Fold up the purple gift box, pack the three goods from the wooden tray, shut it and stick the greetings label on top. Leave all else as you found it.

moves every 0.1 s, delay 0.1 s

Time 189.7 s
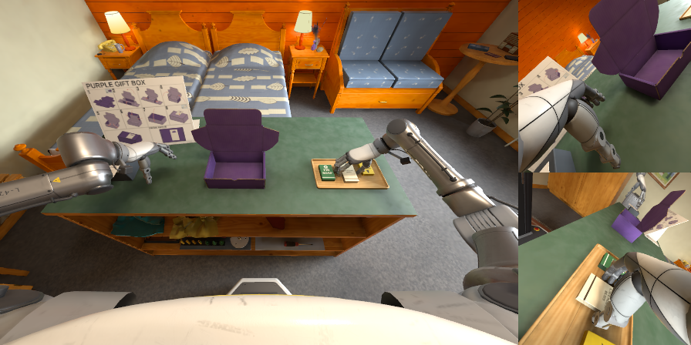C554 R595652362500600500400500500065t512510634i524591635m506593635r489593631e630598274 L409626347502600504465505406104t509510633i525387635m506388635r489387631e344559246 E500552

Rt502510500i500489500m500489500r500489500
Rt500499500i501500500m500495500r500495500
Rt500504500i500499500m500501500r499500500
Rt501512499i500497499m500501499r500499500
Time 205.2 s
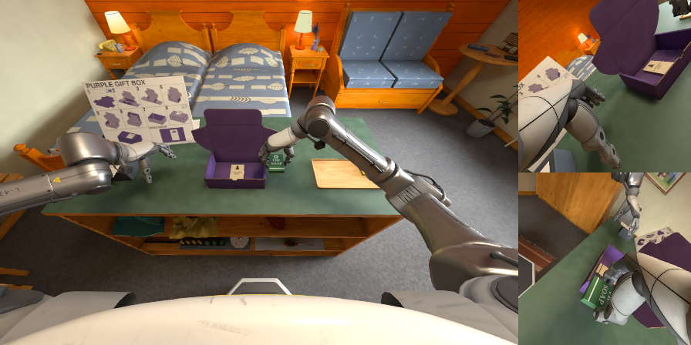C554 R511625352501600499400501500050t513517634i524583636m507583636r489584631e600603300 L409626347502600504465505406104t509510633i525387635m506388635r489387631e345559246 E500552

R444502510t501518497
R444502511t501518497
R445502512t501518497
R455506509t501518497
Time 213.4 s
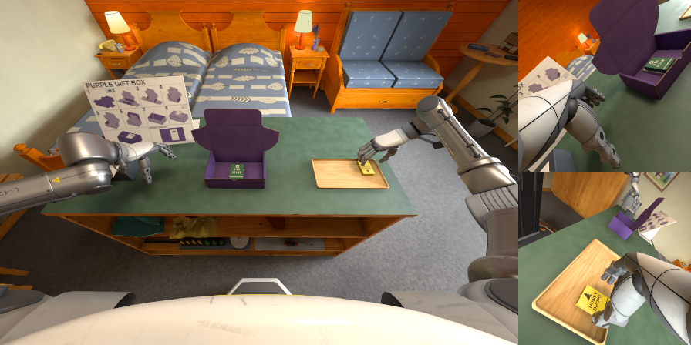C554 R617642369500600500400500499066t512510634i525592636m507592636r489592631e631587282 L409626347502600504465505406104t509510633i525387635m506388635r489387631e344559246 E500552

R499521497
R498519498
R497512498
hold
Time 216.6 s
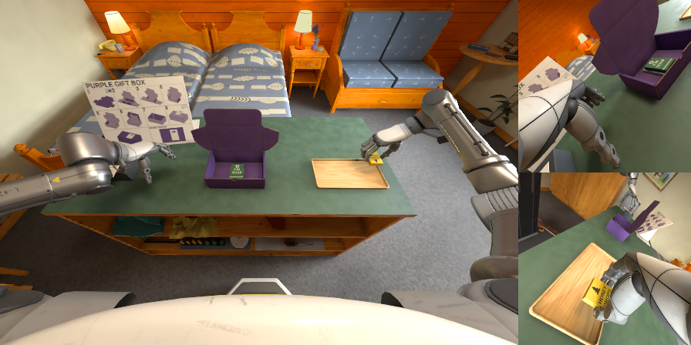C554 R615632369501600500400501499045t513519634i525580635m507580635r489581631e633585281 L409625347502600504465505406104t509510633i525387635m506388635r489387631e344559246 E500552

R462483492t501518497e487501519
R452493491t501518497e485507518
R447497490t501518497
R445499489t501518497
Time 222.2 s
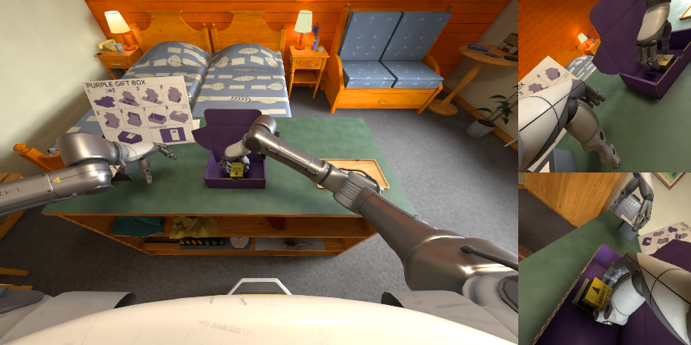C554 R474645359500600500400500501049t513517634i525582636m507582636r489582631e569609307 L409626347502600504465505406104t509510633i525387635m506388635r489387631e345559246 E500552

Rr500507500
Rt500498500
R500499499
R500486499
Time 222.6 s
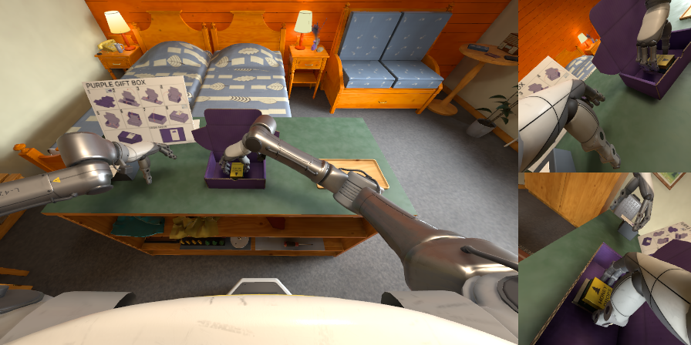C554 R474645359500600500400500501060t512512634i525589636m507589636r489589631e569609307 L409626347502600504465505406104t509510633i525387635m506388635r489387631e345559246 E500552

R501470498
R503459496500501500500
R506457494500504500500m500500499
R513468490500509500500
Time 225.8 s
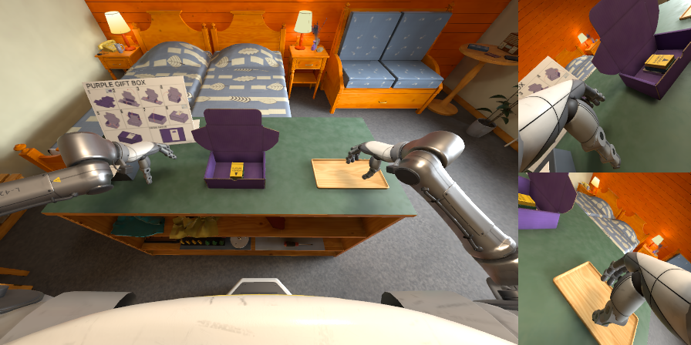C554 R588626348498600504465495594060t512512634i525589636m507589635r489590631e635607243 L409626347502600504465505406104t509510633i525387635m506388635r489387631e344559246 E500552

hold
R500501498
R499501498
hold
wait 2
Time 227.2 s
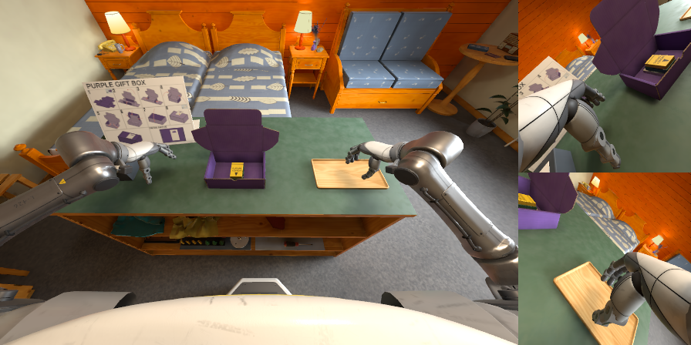C554 R588626348498600505465495594060t512512634i525589636m507589635r489590631e635608244 L409626347502600504465505406104t509510633i525387635m506388635r489387631e349583242 E500552

Le535560521
Le540557524
Le542551526
Le531532525
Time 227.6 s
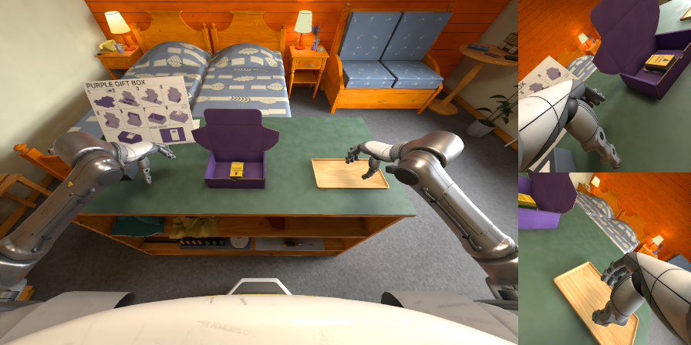C554 R588626348498600505465495594060t512512634i525589636m507589635r489590631e635607244 L408626347502600505466505406104t509510633i525387635m506388635r489387631e360606242 E500552

hold
hold
hold
B499502500
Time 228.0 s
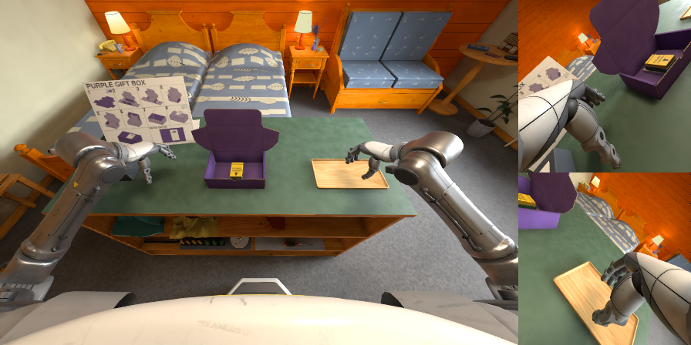C554 R588626348498600504465495594060t512512634i525589636m507589635r489590631e635608244 L409626347502600505466505406104t509510633i525387635m506388635r489387631e367614243 E500552

B496511499
B491526497
B486540496
B482548495
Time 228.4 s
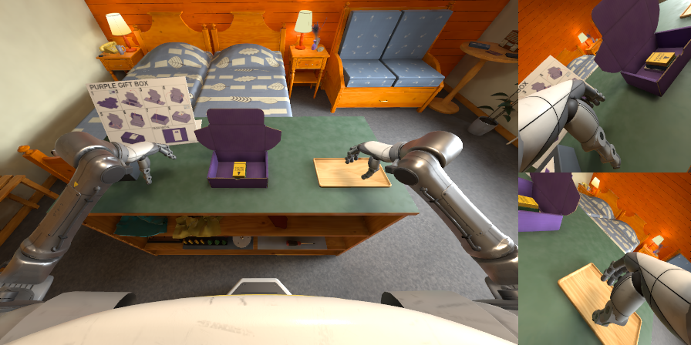C553 R586627348497600505465495594060t512512634i525589636m507589635r489590631e635608245 L407625347501600505466505406104t509510633i525387635m506388635r489387631e366614244 E500552

B480548495
B481540495
B488526497
hold
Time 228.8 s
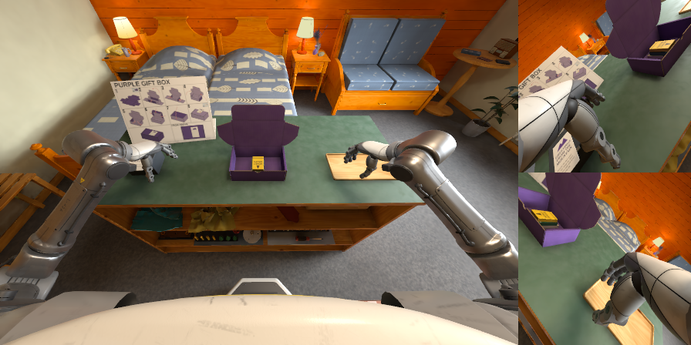C552 R589626354499600505465495594060t512512634i525589636m507589635r489590631e638610256 L409627353502600505466506406104t509510633i525387635m506388635r489387631e371616255 E500552

hold
hold
R500500498
hold
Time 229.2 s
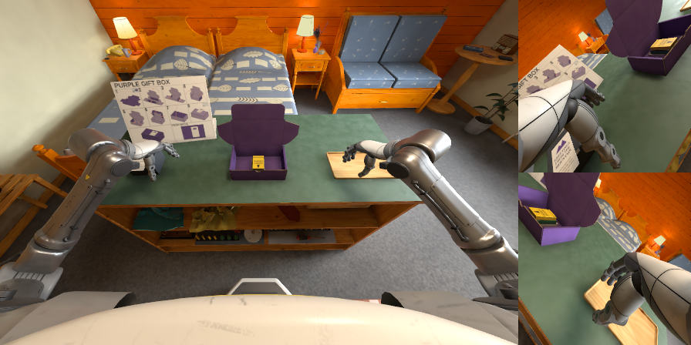C553 R587628355498600504465496594060t512512634i525589636m507589635r489590631e632610254 L408627354502600504466504406104t509510633i525387635m506388635r489387631e367616254 E500552

L497500495
hold
hold
hold
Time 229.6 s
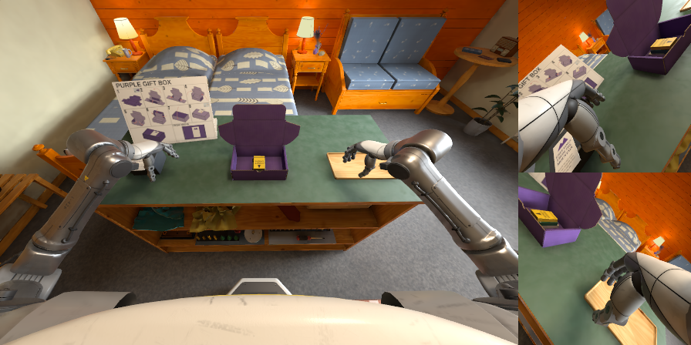C552 R588627355498600505465495594060t512512634i525589636m507589635r489590631e634610255 L409627354502600505466505406104t509510633i525387635m506388635r489387631e368616255 E500552

hold
R495499500502495500500 L504499500502505500500t500497501i500501500m500501500r500502500
R490498503504490499500 L509498503504511501500t501494501i500504501m500505500r500505500
R487497505506486499500 L514497506506516501500t501491500i500507500m500508500r500508500
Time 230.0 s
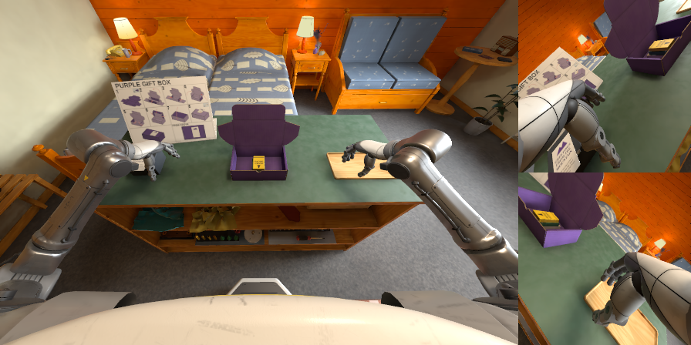C552 R587627356498600506461494592060t512512634i525589636m507589635r489590631e634610255 L410627354502600506461506408104t509509633i525389635m506388635r489389631e368616255 E500552

R485497507507484499500 L516497508507518501500t502490500i500509500m500510500r500510500
R484497507507482499500 L517497507508519501500t502490500i500510500m500510500r500510500
R484496506506482499500 L516496507508518500500t502490500i500510500m500510500r500510500
R485496506507483500500 L516496507507518500500t502490500i500510500m500510500
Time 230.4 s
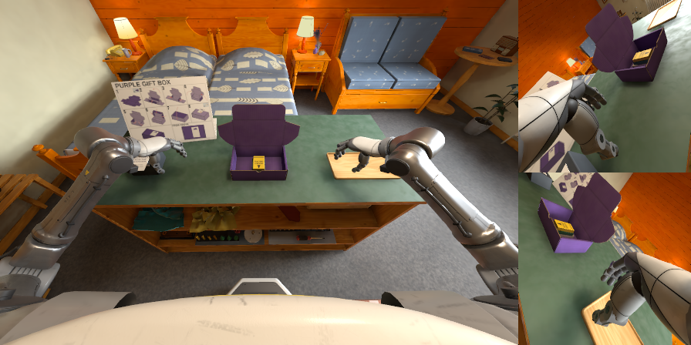C552 R580626359498599515440487579060t512512634i525589636m507589635r489590631e634608257 L416626358502599515439514422079t511496634i525401635m506401635r489401631e367614257 E500552

R485496506507483500500 L517496507507519501500t501496500i500505500m500505500r500506500
R485497506507483499500 L517497507507519501500t501496500i500505500m500505500r500505500
R484497507507482499500 L516496508508519500500t500497500i500502500m500501500e501494516
R484497507507482500500 L516496507508519500500t501486499i500508500m500504500e502495517
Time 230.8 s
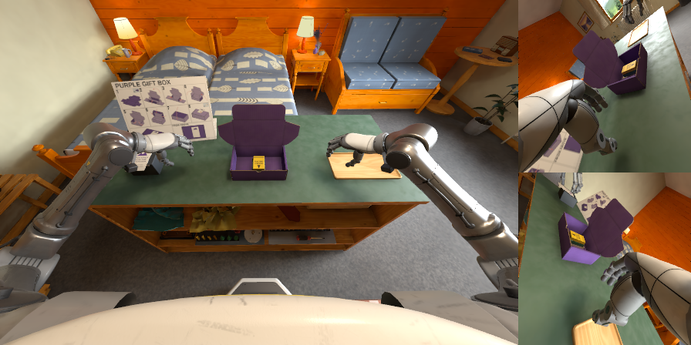C552 R574624362494597523423481560060t512512634i525589636m507589635r489590631e635605261 L424624362506597524420519443063t512488634i525409635m506409635r489409631e366611262 E500552

R484496506507482500500 L516496507507519501500t500499500i500502500m500502500e502494518
R485496506506483499500 L516496507507519501500
R485496507507483499500 L516496507507519501500t499506500
R485497507507483499500 L516496508507519501500i500499500
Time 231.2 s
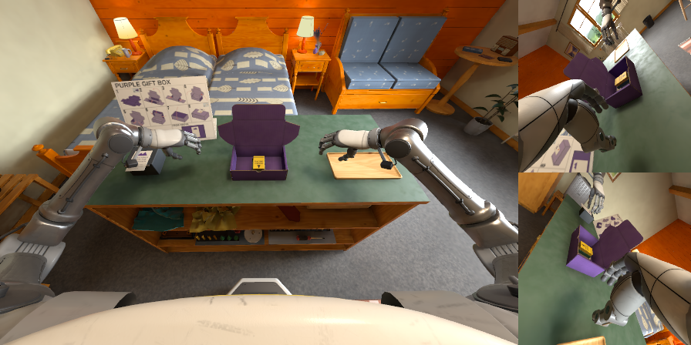C552 R567622366489595530410478537060t512512634i525589636m507589635r489590631e635603267 L431622366513594532407523470057t513485634i525412635m506411635r489410631e367609268 E500552

R485497507507482499500 L516497508507518500500
R485496507506482499500 L516497508507518500500
R484496507506482500500 L516496507507519501500
R484496506506483499500 L515496508507519501500
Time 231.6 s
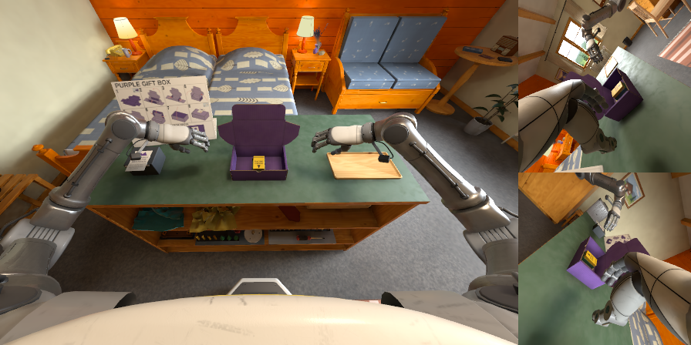C552 R560620369482592536403477510060t512512634i525589636m507589635r489590631e633601275 L438620370521591537403523498059t513487634i525412635m506411635r489410631e369607276 E500552

R485497507507483499500 L516496508507519501500
R485497507507483499500 L516496508508519501500
R485496507507482499500 L516496508508519501500
R485496507506482499500 L516496508507518501500
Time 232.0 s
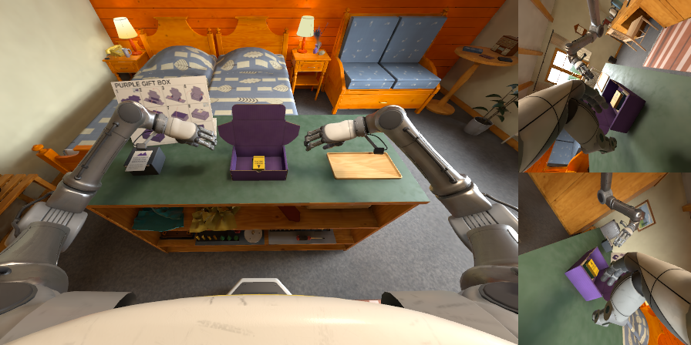C553 R553619372473588539404478483060t512512634i525589636m507589635r489590631e628600283 L445618373530587540406520527059t513487634i525412635m506411635r489410631e374604285 E500552

R485496507506483499500 L516496508507518501500
R485497508507483499500 L514497507506516501500
R485496507507483499500 L511498505505514501500
R487497506506485499500 L506498503503508501500
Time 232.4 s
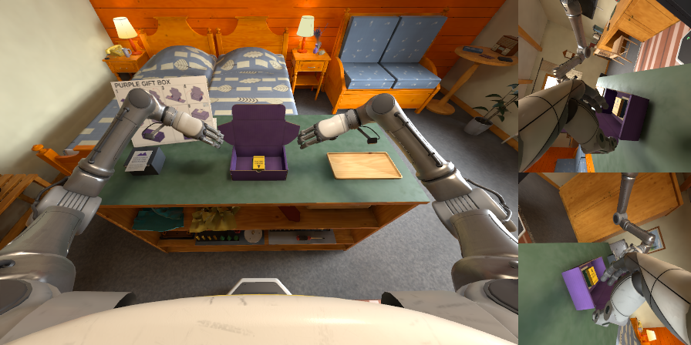C553 R547617376464585539411482457060t512512634i525589636m507589635r489590631e623599292 L451616377539583539415515551059t513487634i525412635m506411635r489410631e380602295 E500552

R489498504504488499500 L502499500
R493499502502493499500
R497499500
hold
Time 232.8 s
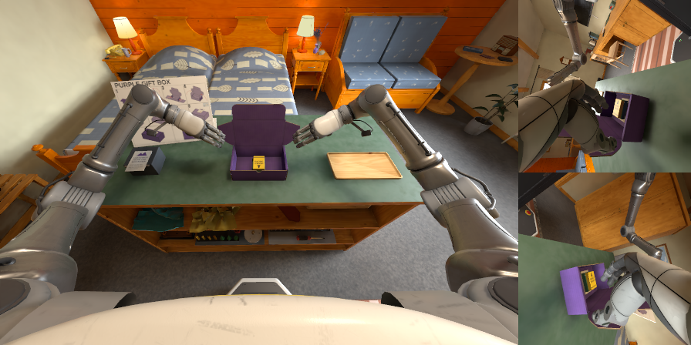C553 R543616378459583538418486444060t512512634i525589636m507589635r489590631e618597299 L452616377540583539418514555059t513487634i525412635m506411635r489410631e382601297 E500552

hold
hold
hold
R500500500 L501500500
hold
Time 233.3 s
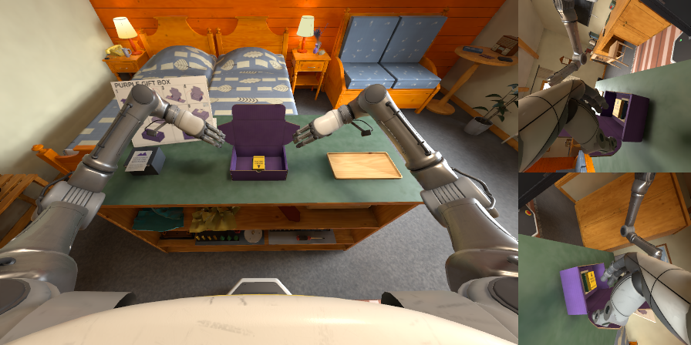C553 R543616378460583538418486444060t512512634i525589636m507589635r489590631e617597299 L452616377540583539418514555059t513487634i525412635m506411635r489410631e381601297 E500552

hold
R500501499
hold
R500501501 L500501501
R497501510 L504502510
R493502520 L507502521
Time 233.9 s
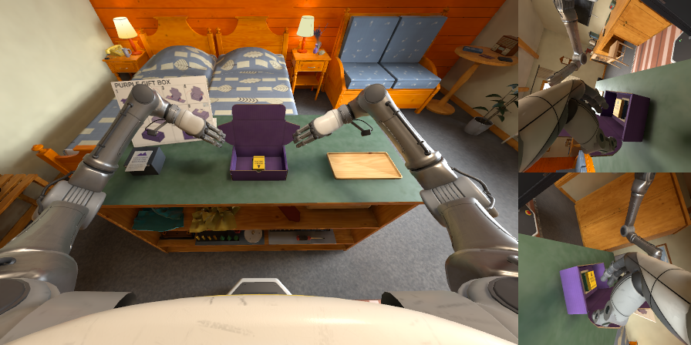C553 R543616378460583538418486444060t512512634i525589636m507589635r489590631e617597299 L453616378540583539418514555059t513487634i525412635m506411635r489410631e382601298 E500552

R491503527 L509503528
R490504529 L510503529
R488502523 L512502522
R485501514 L515501514
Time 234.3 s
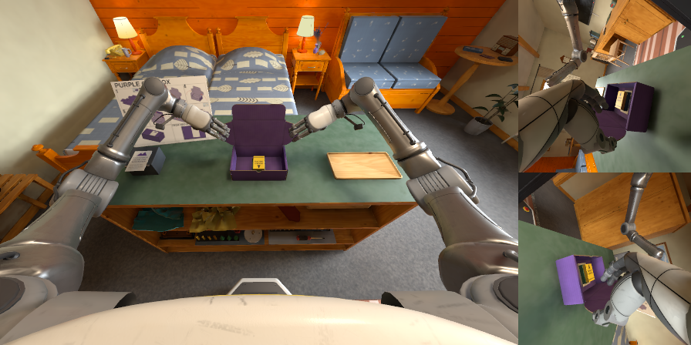C553 R539617389459583537418485444060t512512634i525589636m507589635r489590631e609595307 L456617388540583538418515555059t513487634i525412635m506411635r489410631e389598306 E500552

R482500505 L517500506
R482499501501501500500 L518499500501499500500
R486500497501508500500 L513500496501492500500
R492501495501516499500 L508501495500484500500
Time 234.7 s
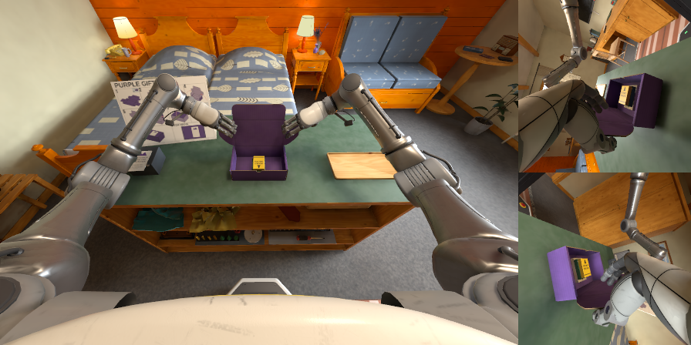C553 R533617393460583538418486444060t512512634i525589636m507589635r489590631e604594311 L463617393540583539418514555059t513487634i525412635m506411635r489410631e395597310 E500552

R495500492501519500500 L506501492500481500500
R495499490501519500500t500501500 L506500491501481500500
R494500491500518501500 L506500491501482500500t500499501
R493501492500517501500r500499500 L506500492500483500500r499501501
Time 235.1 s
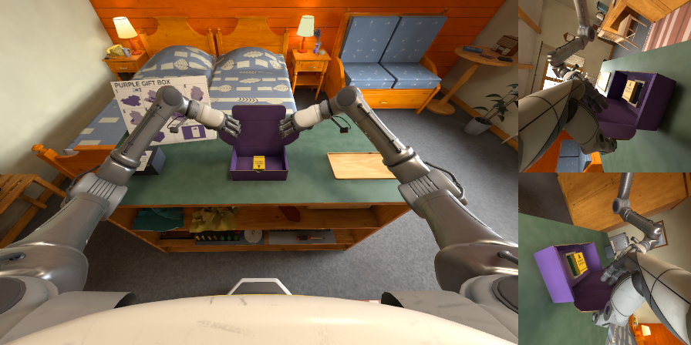C553 R530617391471583547407487466061t512511634i525589636m507589635r489590631e608600305 L465617391529583547407514534061t512488634i525412635m506411635r489410631e391603304 E500552

R492501493501516500500t500506500i499497500m500499500r500495500 L507501493500484499500t500497501
R491501493501516500500t501511499i499495499m500497500r499494500 L509501493501484499500t500498500i500501500r499502500
R490500493500517500500t501513499i499494499 L511500492501483500500t500492500i500504500m500502500r500504500
R488500492500518500500t501510500m500497500 L513501492500482500500t501484498i499508499m500504499r500505500
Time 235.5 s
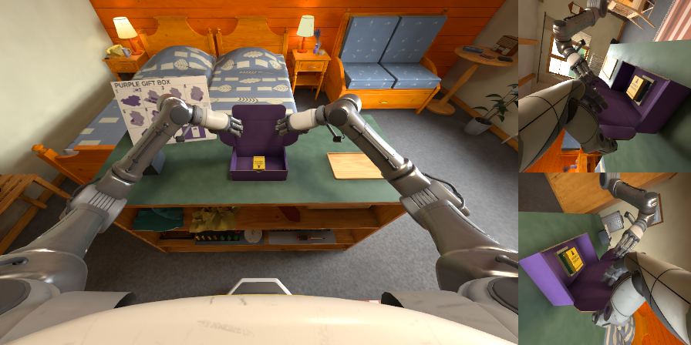C553 R528617389482583553402486489058t512512634i525586635m507588635r489585631e609605300 L468617389518583553402514511063t512490634i525412635m506411635r489412631e391609299 E500552

R486500493501516500500t499497500i501505500m500503500r500506500 L513500494500484500500t501478497i499511499m500506499
R486500495501513500500t499494500m500503500 L513501495501486500500t500502500i500495500m500498500r500496500
R487501496501512500500t499494500 L513501496501488500500t499509501m500496501
R487502496500511500500r500501500 L514500495501489500500t498511501
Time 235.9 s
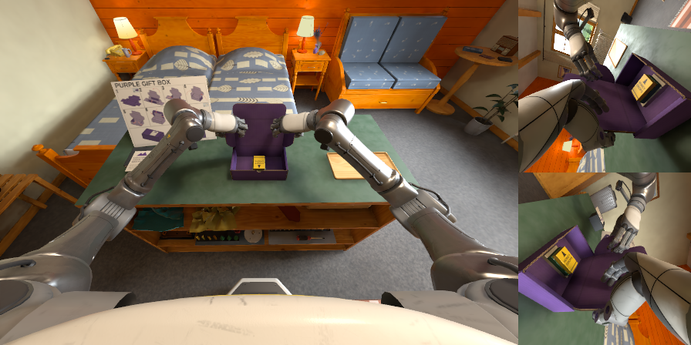C553 R523617387494583555402486511059t512512634i525587635m507588635r488588631e605611298 L472617387505583555402514488046t514479633i524420635m506416634r489415631e396615296 E500552

R482501496500509500500 L518501496500491500500
R479501497500506499500t500502500 L521501497500494500500t500501500
R485501498501503499500t501504500 L514501498500497501500t500498500
R494501499t501505500 Lt501496500
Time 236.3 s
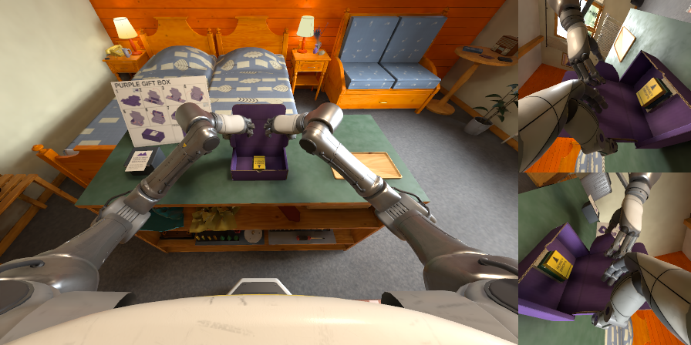C553 R517617386501583555404486523064t512508634i525589635m507589635r488590631e597616299 L478617386499583555404515476065t512492634i525411635m506412635r489411631e403619297 E500552

Rt501506500 Lt501495500
Rt501506500 Lt501494499
Rt501506500 Lt501493499
Rt501506500 L501500499t501493500
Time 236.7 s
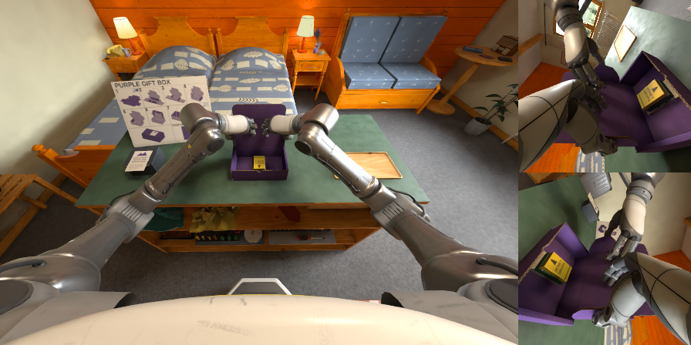C553 R516617386502583556404486524062t512510634i525589635m507589635r488590631e595617299 L480617385497583555404514475063t512491634i525411635m506412635r489411631e405619297 E500552

Lt501494500
hold
Rt501505500 Lt501495500
hold
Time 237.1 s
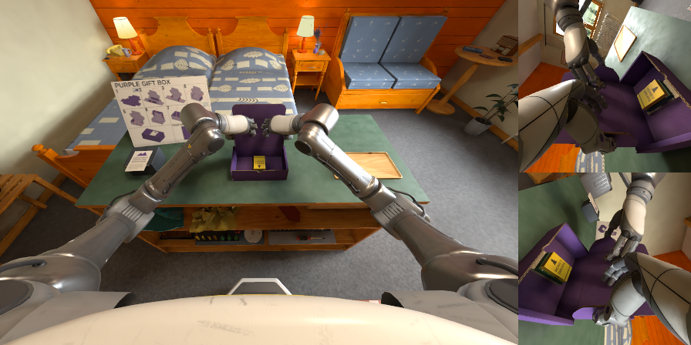C553 R516617386502583556404486524059t512513634i525589635m507589635r488590631e595617299 L480617385498583555404514475060t512488634i525411635m506412635r489411631e405619297 E500552

hold
hold
R511500499500497500500t500503500 L488500500500502500500e492496499
R523500500499496500500 L476500500500504500500e482493496
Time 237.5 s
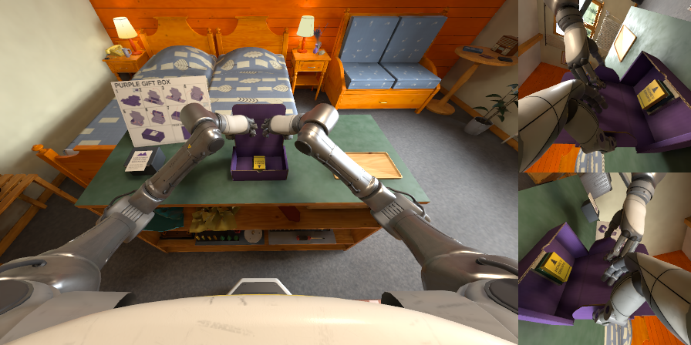C553 R516617386502583556404486524058t513514634i525589635m507589635r488590631e595617299 L480617385498583555404514475059t513486634i525411635m506412635r489411631e405619297 E500552

R529497498498500501500t500502500 L471497498499501499500
R527495494497504503500t500501500 L472493496497495497500t500499500
R520494479496504505500t500499500e514503485 L474483494493493494500
R511495465495502507500t500498500 L476473494490494491500t500502500
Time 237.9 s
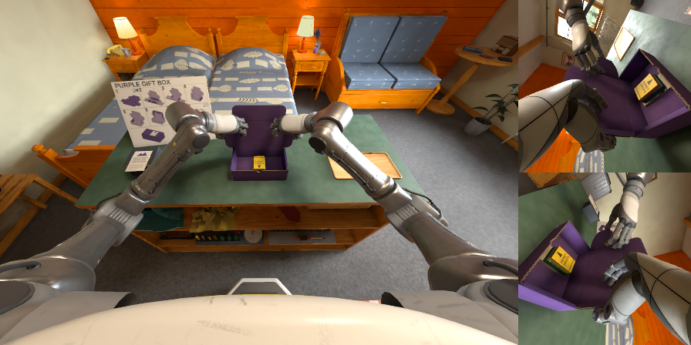C553 R526616385500584554404485524056t513516634i525589635m507589635r488590631e604614296 L470616385499584554404515475056t513484634i525411635m506412635r489411631e398618294 E500552

R496497462493501509500t500497500 L476466494487494490500t499503500
R481501468492501511500 L477466495486494489500
R464505479491500511500 L482474502485497488500
R453509488491500511500 L489484508484500488500
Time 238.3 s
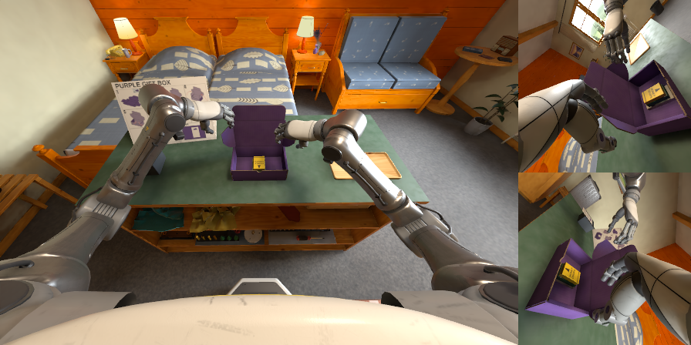C552 R525615371490588546407475528059t512513634i525589635m507589635r488590631e606620288 L460603383508591540410524463059t513486634i525411635m506412635r489411631e391612297 E500552

R450512496492500511500 L494490512484502488500
R452517502493500510500e460517507 L496493513484502488500e509487519
R456523509495500509500 L497493512485502488500
R461528515496500507500 L498493512485502488500
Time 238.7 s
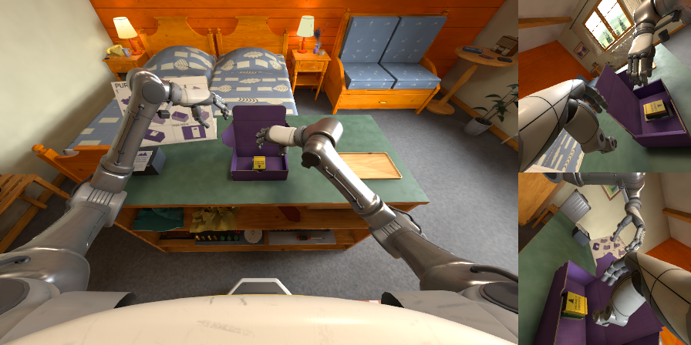C553 R505620368477591536412465532059t512513634i525589635m507589635r488590631e592626290 L458598386525595518414530459059t513487634i525411635m506412635r489411631e393606302 E500552

R470529516497500505500 L498493513485502488500
R480529514499501503500 L498494513485502488500
R490528509500501502500 L498495512485502488500
R497527506 L498495512485502488500
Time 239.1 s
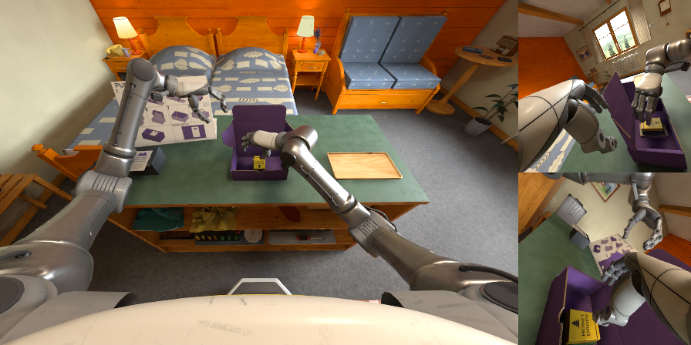C553 R491631375470590531415460534059t512513634i525589635m507589635r488590631e580630291 L457595391542591496419535454059t513487634i525411635m506412635r489411631e397601309 E500552

R501526504 L498494512485502488500
R501524503 L499495512485502488500
R501516501 L502497510487502490500
L506501509489501492500
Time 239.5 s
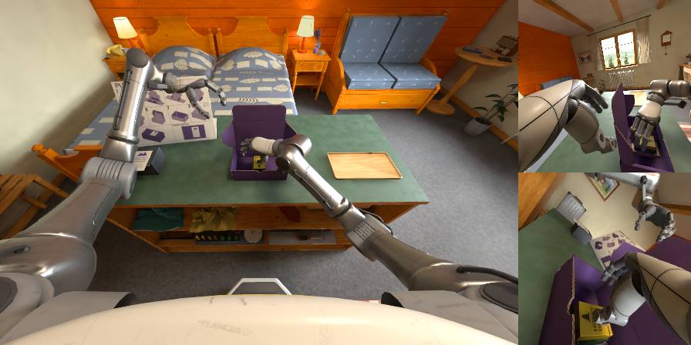C552 R490640377470590531415459534057t513516634i525589635m507589635r488589631e579631289 L457592395557579475424539449059t513487634i525411635m506412635r489411631e401595316 E500552

Rt499494501 L515507507493501495500
Rt499492501 L524511504
Rt498491501 L529512501
Rt498490501 L530513499
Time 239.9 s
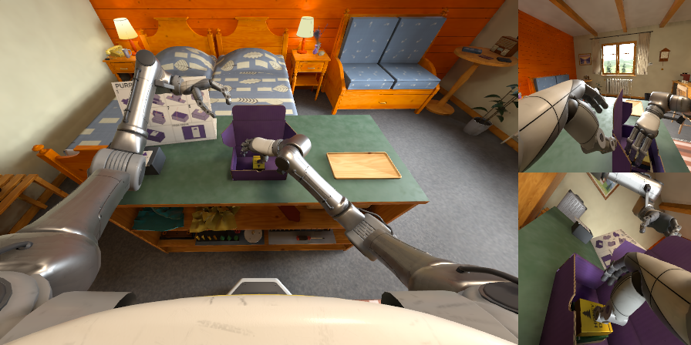C552 R490640378471590531415461534054t513518633i525589635m507589635r488589631e579631290 L463593398562570466426540446059t513487634i525411635m506412635r489411631e407593320 E500552

Rt498489501 L530513500
Rt498488501 L530514500
Rt498487501 L530513500
Rt498486501 L527512500501499500500
